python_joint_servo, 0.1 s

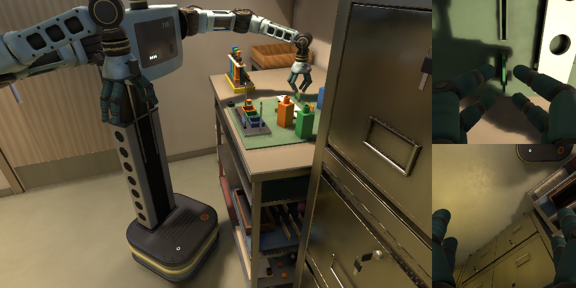R joints 103 95 -80 137 -73 107 134, 302 -329 1142, 0 0 -100, 0 100 0, 112, tips 19 -66 131, 19 66 131, -19 66 131, -19 -66 131. L joints 80 68 -98 64 -85 73 -145, 486 531 930, 0 -1 -100, -77 -64 0, 18, tips 18 17 131, 19 -17 131, -19 -17 131, -19 17 131. Torso joints 774. Base. Camera 822 -736 1402, -47 71 -52, 85 52 -6
right.servo_j([1.799, 1.652, -1.390, 2.384, -1.279, 1.861, 2.345])
right.gripper.move(0.112)
right.move_thumb(0.019, -0.066, 0.131)
right.move_index(0.019, 0.066, 0.131)
right.move_middle(-0.019, 0.066, 0.131)
right.move_ring(-0.019, -0.066, 0.131)
left.servo_j([1.400, 1.187, -1.705, 1.112, -1.491, 1.278, -2.533])
left.gripper.move(0.018)
left.move_thumb(0.018, 0.017, 0.131)
left.move_index(0.019, -0.017, 0.131)
left.move_middle(-0.019, -0.017, 0.131)
left.move_ring(-0.019, 0.017, 0.131)
torso.move(0.774)
base.move(0.000, 0.000, 0.000)

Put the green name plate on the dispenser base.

left.servo_j([1.376, 1.173, -1.710, 1.092, -1.487, 1.250, -2.534])
left.move_index(0.019, -0.018, 0.131)
left.move_middle(-0.019, -0.018, 0.131)
